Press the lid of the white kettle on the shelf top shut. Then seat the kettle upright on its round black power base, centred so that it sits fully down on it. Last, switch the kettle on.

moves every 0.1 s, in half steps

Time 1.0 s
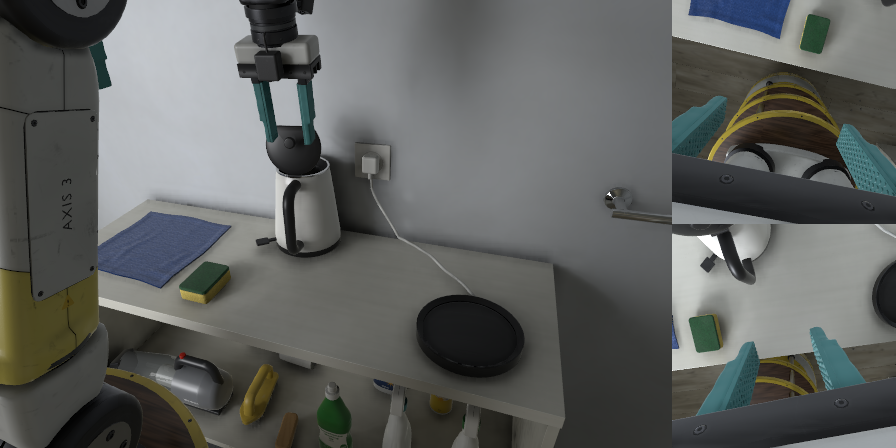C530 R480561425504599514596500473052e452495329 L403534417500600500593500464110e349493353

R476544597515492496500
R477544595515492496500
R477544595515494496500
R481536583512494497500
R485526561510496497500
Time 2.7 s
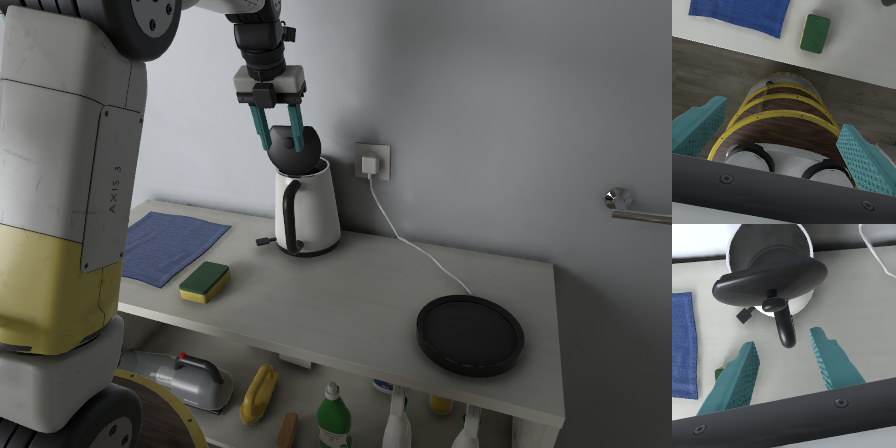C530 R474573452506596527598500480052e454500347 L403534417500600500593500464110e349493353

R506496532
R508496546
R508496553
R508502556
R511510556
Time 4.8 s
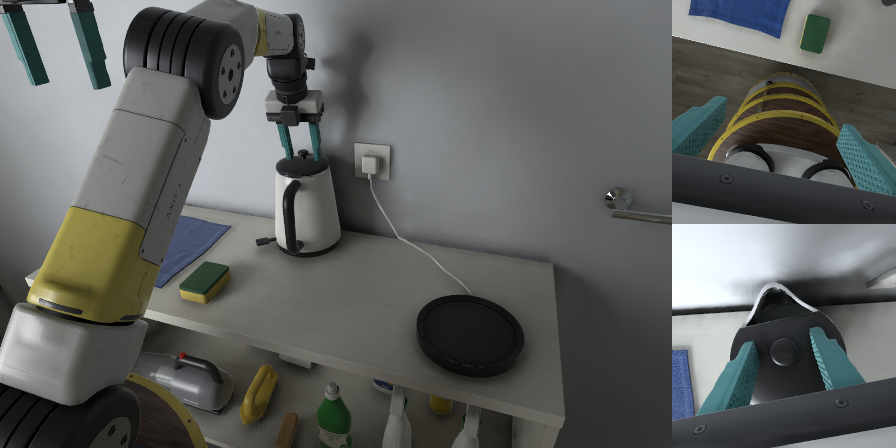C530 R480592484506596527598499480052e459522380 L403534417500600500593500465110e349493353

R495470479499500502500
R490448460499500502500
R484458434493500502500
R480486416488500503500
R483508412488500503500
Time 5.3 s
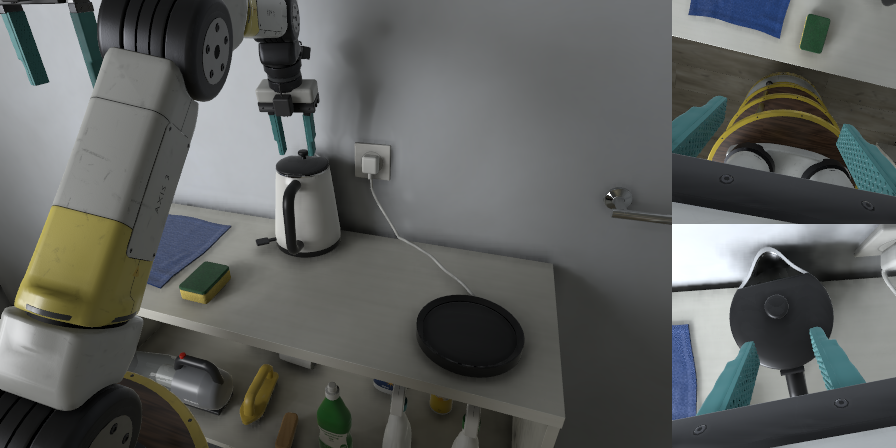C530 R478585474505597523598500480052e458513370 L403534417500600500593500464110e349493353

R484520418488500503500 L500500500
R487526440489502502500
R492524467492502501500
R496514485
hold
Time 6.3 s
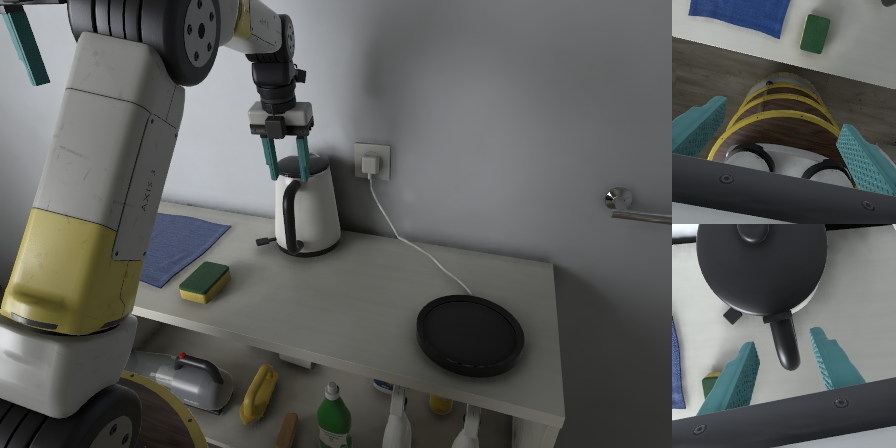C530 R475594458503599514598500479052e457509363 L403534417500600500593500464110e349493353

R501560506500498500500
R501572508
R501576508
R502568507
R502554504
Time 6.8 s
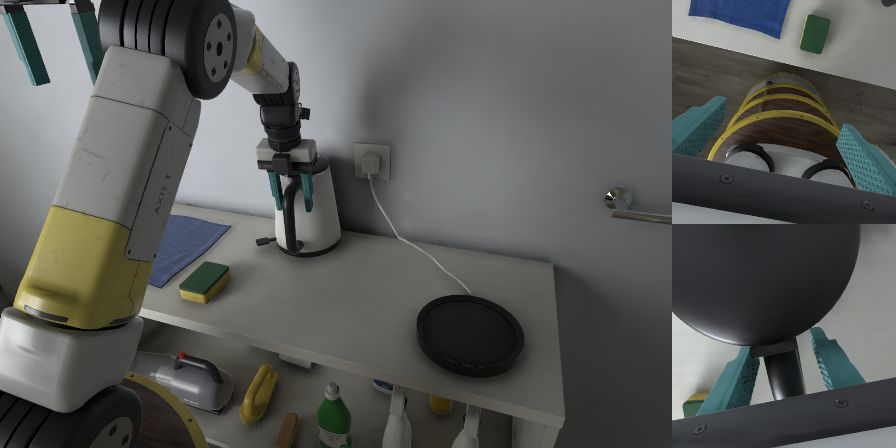C530 R475613461503599513598500480052e459514369 L403534417500600500593500464110e349493353

R500536503
R500518500
R498504499
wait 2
R500498497500500500460
R500498497500500500460
R501498498500500500460
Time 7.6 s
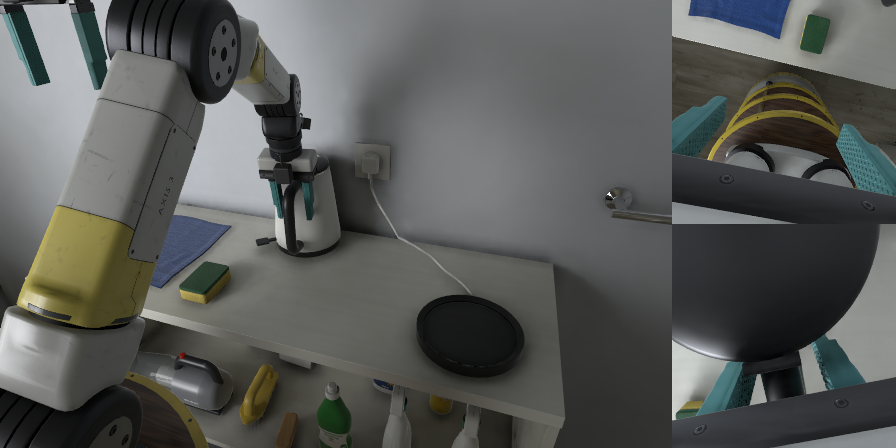C530 R475616461503599514598500480052e460515371 L403534417500600500593500464110e349493353

hold
hold
R497500498500500500462
hold
hold
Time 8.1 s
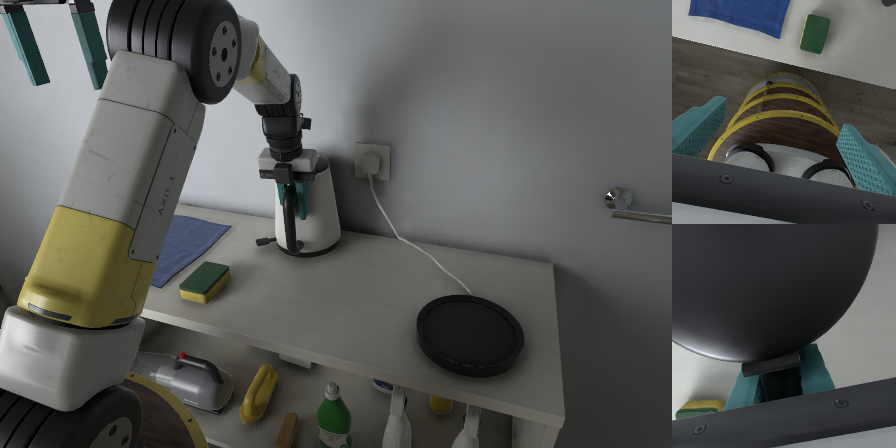C530 R475616461503599513598500480023e460515372 L403534417500600500593500464110e349493353

R498496499
R498480499
R498460499
R504434498
R509420494
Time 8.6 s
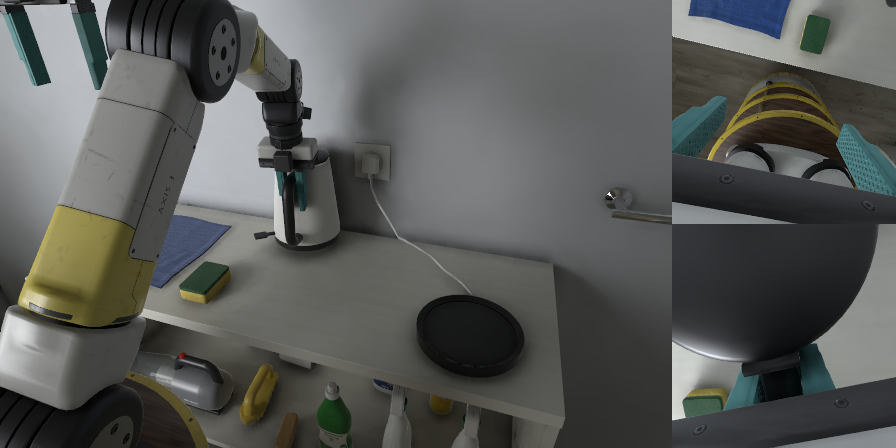C530 R476609460502599510598500480023e459515371 L403534417500600500593500465110e349493353

R526418472
R543436449
R560462435
R566482427
R568490421
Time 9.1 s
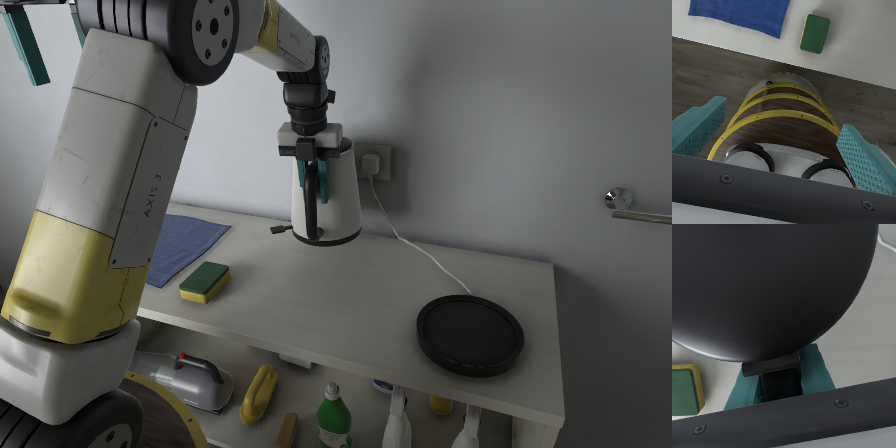C530 R490600445502599511598500480023e462507357 L403534417500600500593500464110e349493353

R567490423
R567488423
R569488424
R567490423
R566490424
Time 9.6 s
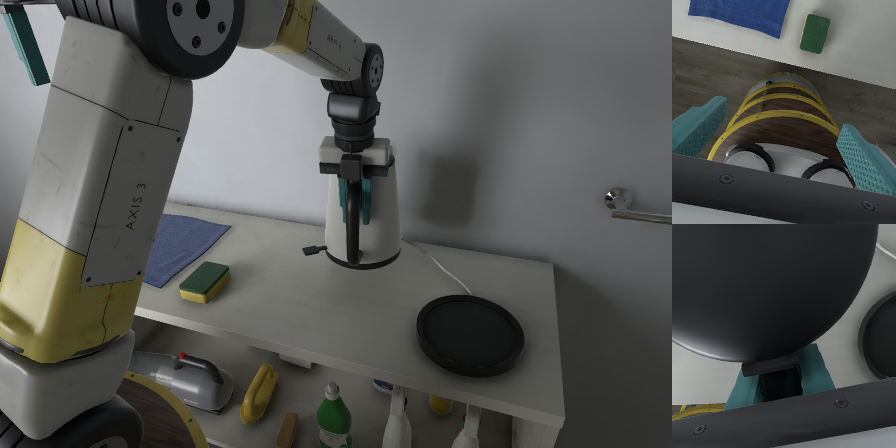C530 R508600423502599511598501480023e466503344 L403534417500600500593500464110e349493353

R567488423
R567488423
R564490423507502498500
R566490424
R567490423
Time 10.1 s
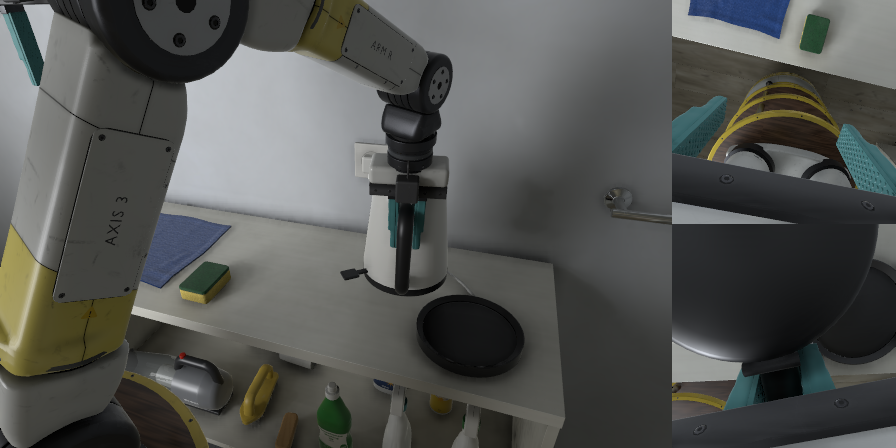C530 R527600402502599512598501480023e468501334 L403534417500600500593500464110e349493353

R567490423505502496500
R564490423
R564490423508500496500
R563494425
R561500431
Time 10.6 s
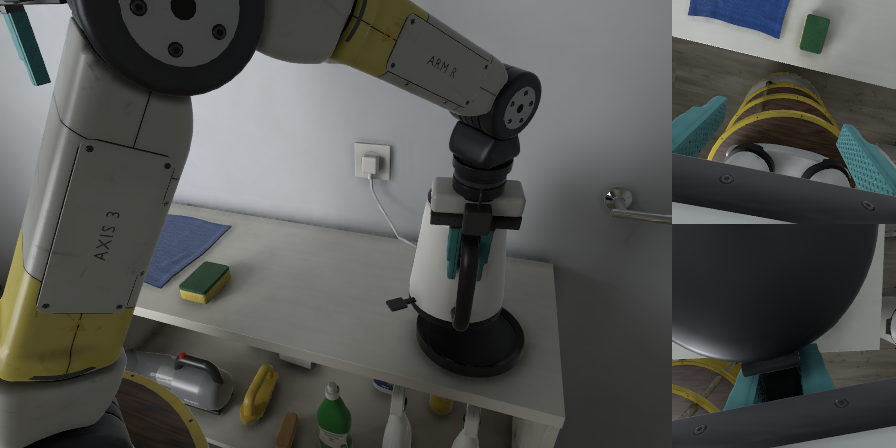C530 R546600381503599513598500480023e473502329 L404534417500600500593500464110e349493353

R540512453
R517520478
R502510494
hold
hold
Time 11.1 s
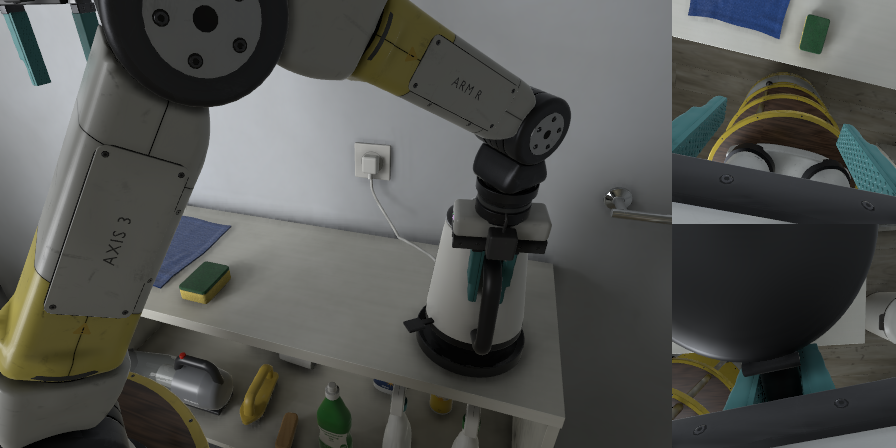C530 R550605376503599513598499480023e476504328 L404534417500600500593500465110e349493353

hold
hold
hold
hold
R496488502
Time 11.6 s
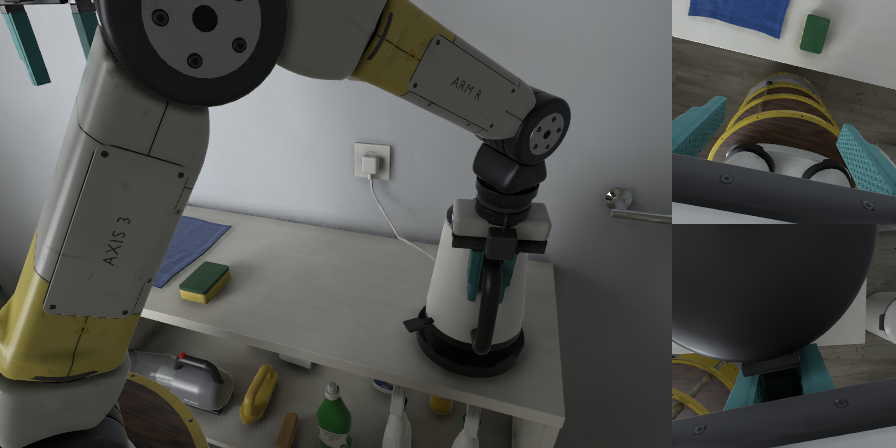C530 R550605376503599513598500480023e476504328 L404534417500600500593500464110e349493353

R496488502507500500500
hold
R497490500507500498500
hold
R497494500
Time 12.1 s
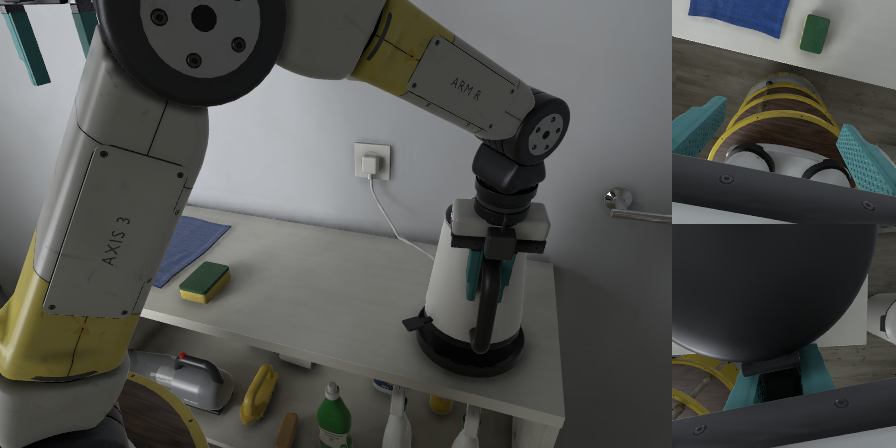C530 R550605377503599513598500480023e476504328 L404534417500600500593500465110e349493353

R497508498
R496518495
R494518495
R497512498
R497510500
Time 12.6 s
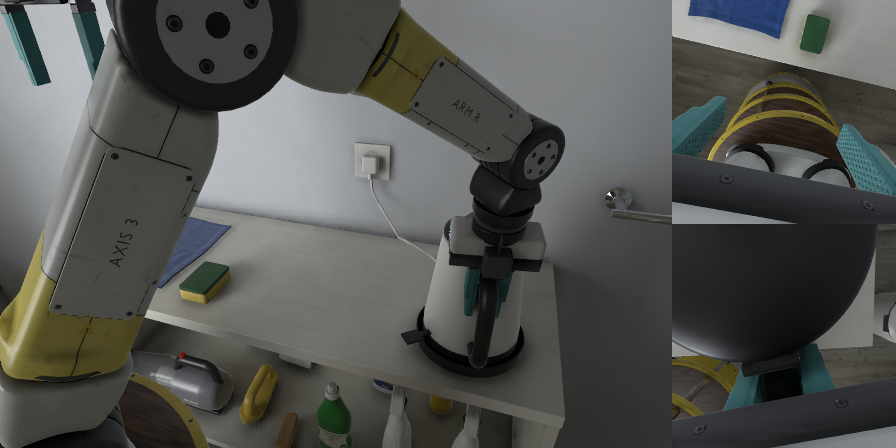C530 R550612376503599513598500480023e478505329 L404534417500600500593500464110e349493353

R499504502
hold
hold
R496506502500500500528
hold
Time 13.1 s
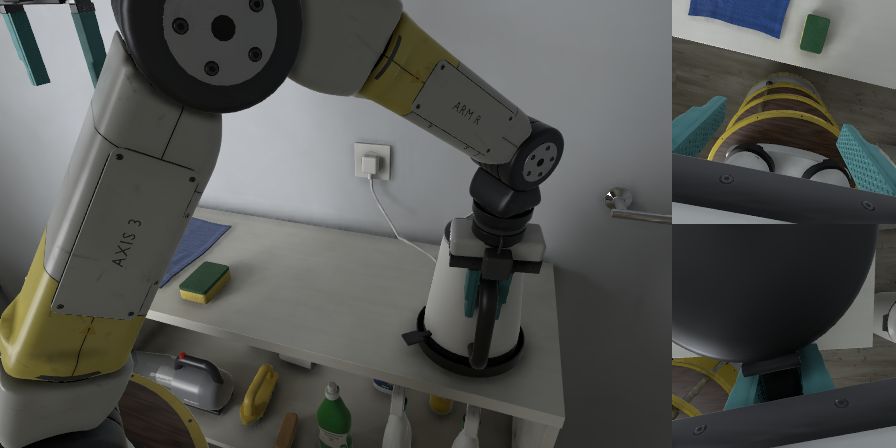C530 R550612376503599513598500480023e478505330 L403534417500600500593500464110e349493353

hold
hold
hold
hold
R496498495
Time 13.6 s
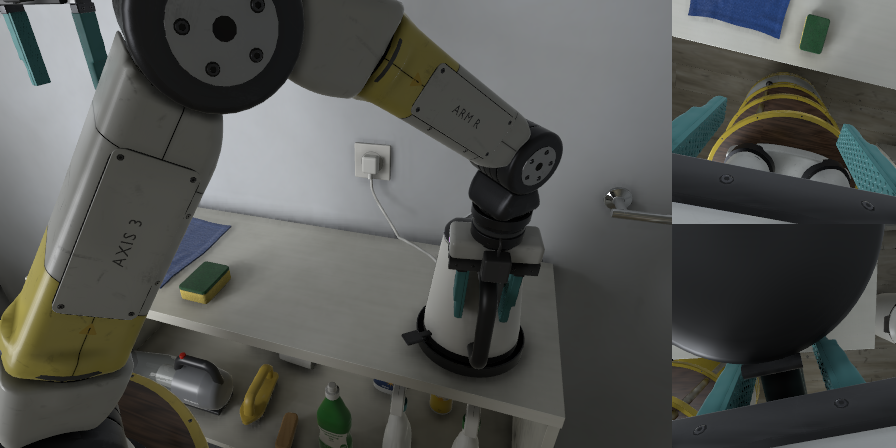C530 R550613376503599514598500480051e479505330 L403534417500600500593500465110e349493353

R495496484
R493494470
R490490450
R486488432
R483488425
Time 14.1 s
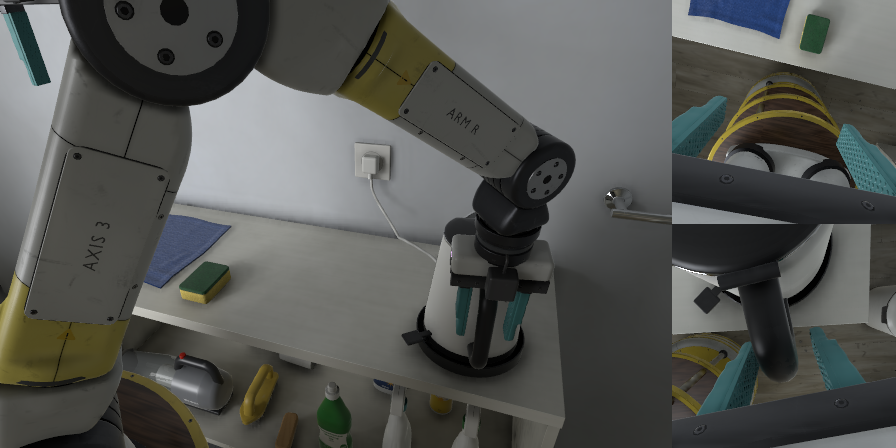C530 R548612366503599514598500480051e475503325 L404534417500600500593500464110e349493353

R485488426
R487490440
R489492457
R492496477
hold
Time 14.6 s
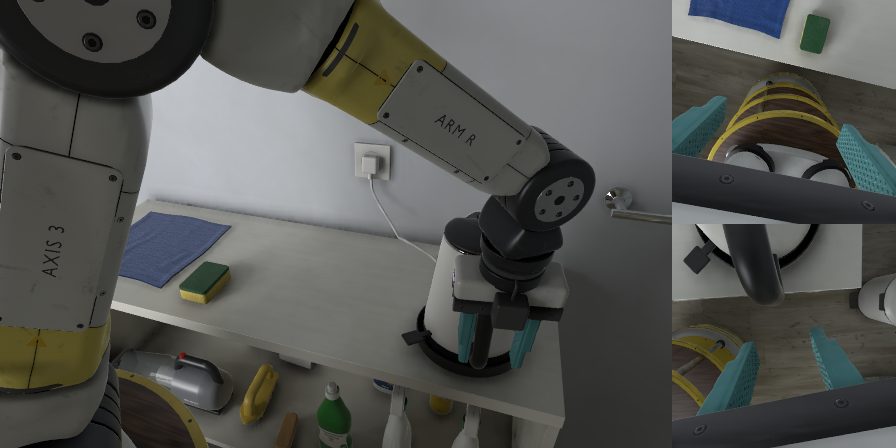C530 R545610352503599514598500480051e470500319 L403534417500600500593500465110e349493353

R498498499
hold
hold
hold
R497498498
R498498496
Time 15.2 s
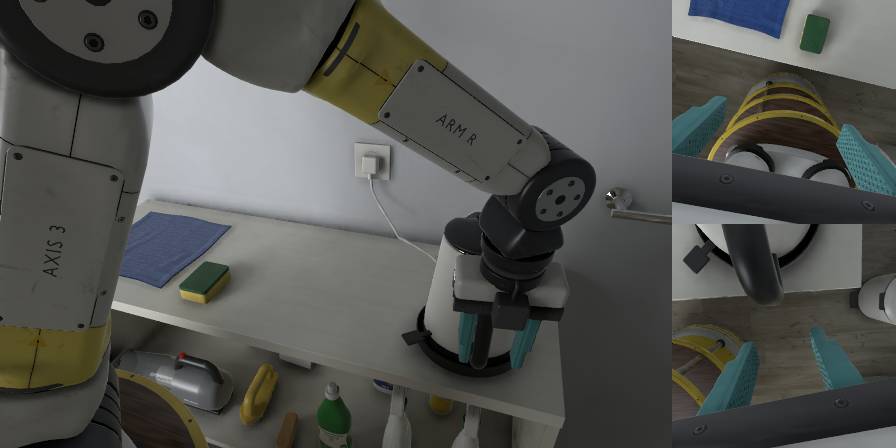C530 R545610352503599514598500480051e470500319 L404534417500600500593500464110e349493353

hold
hold
hold
R481502506503506500460
R463504513504514501460
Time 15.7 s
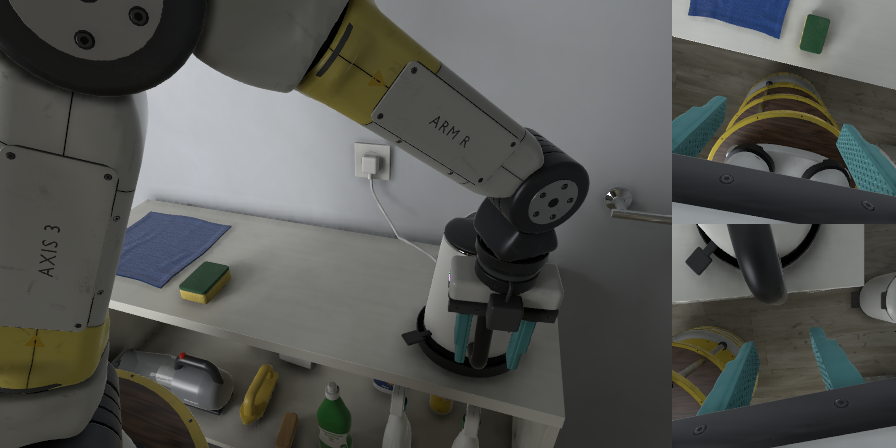C530 R543610353503599515597500477051e469499319 L404534417500600500593500464110e349493353

R442508521506524499460
R430510528508532496500
R431514539509536494460
R446516549508538496476
R468520563508536496500
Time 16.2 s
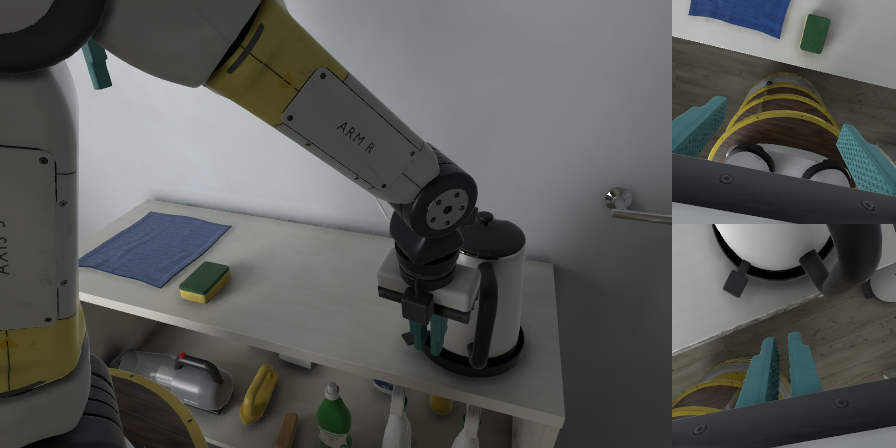C530 R527614364512597519585499447011e458495315 L403534417500600500593500464110e349493353

R486524576508536496500
R498526586508538496500
R506528586506536495500
R508540573506530495500
R508552553505522496500
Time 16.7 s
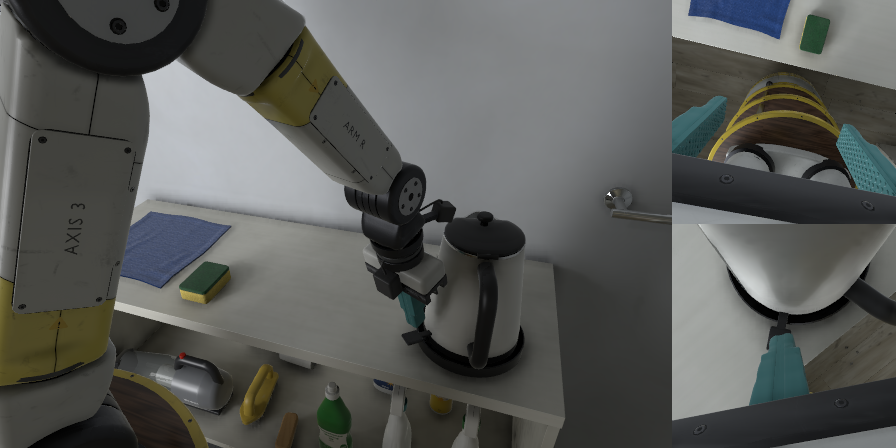C530 R528624386522596519565500424000e465498327 L403534417500600500593500464110e349493353

R505554526502512497500
R502548507501504498500
R500536500
R500524497
R500512497
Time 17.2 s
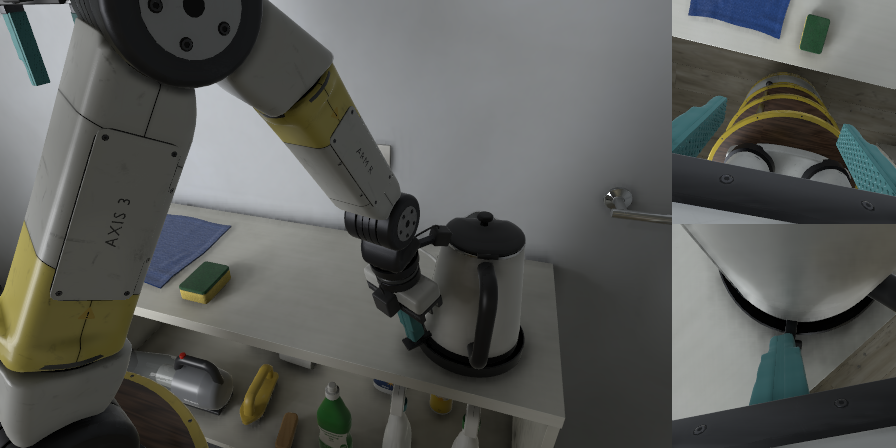C530 R529635388524595519562500422000e471503336 L403534417500600500593500465110e349493353

R500502497
R495482496
R494464495
R492456497
R494460498
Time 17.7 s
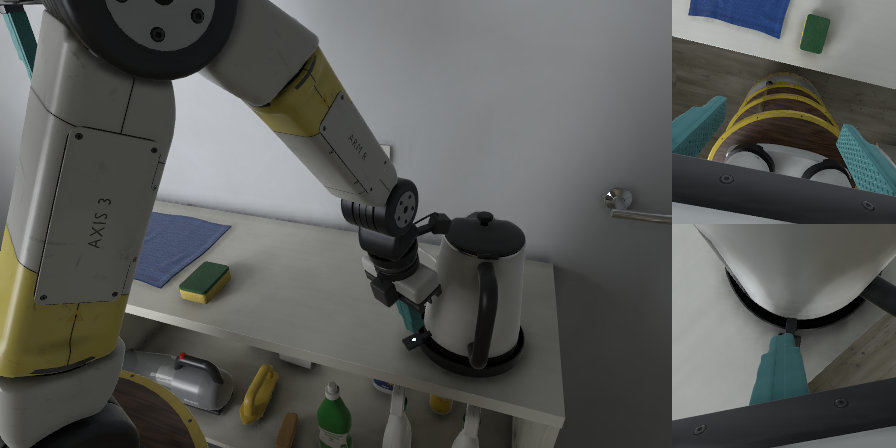C530 R528628388524595519562500422000e468501332 L403534417500600500593500464110e349493353

R496474499
hold
hold
hold
R489484494500500500540
R477466491500500500540
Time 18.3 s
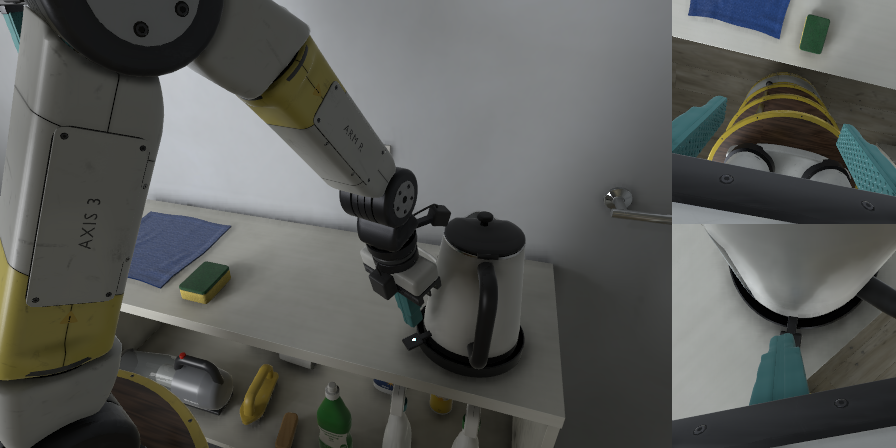C530 R527625387524595519562500422000e465499330 L404534417500600500593500464110e349493353

R467446481499498502540
R461432469498496503540
R465422457496492505540
R472422447494488508540
R479424442491486508540
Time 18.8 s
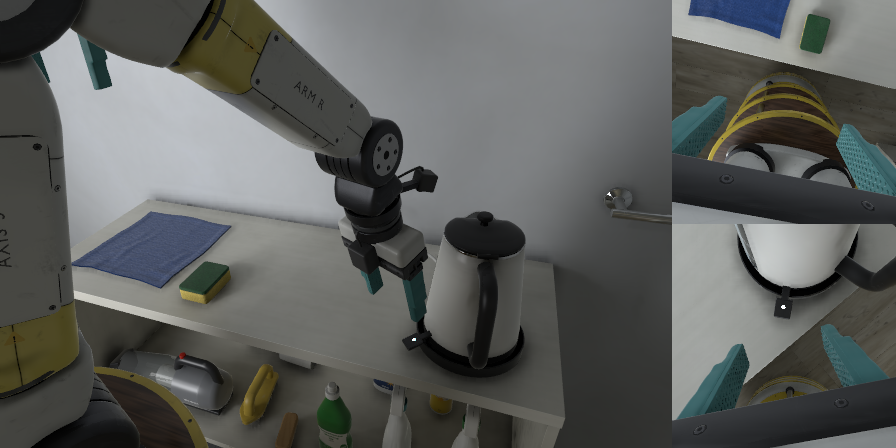C530 R519607378519596518567500426081e452494314 L403534417500600500593500464110e349493353

R482424440490484510528
R484426438490484510500
R485430439490486510500
R487444453492490507500
R492462467494492505500
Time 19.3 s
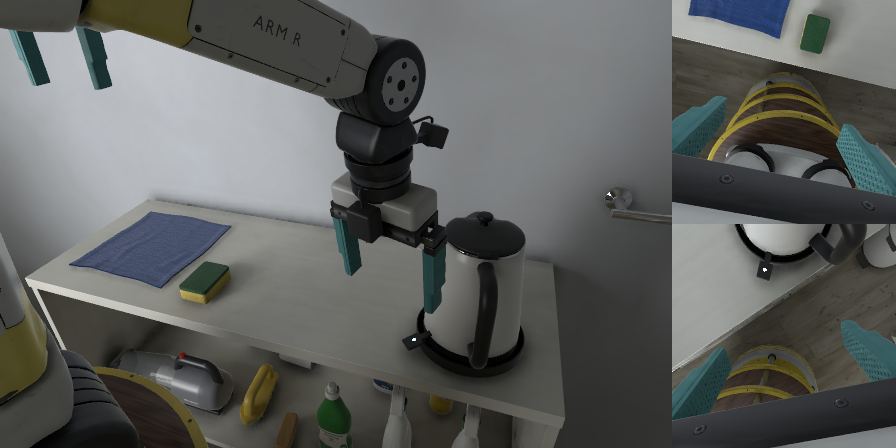C530 R514588363510599512576500435109e442493303 L403534417500600500593500465110e349493353

R494482481
R498494493
hold
hold
hold
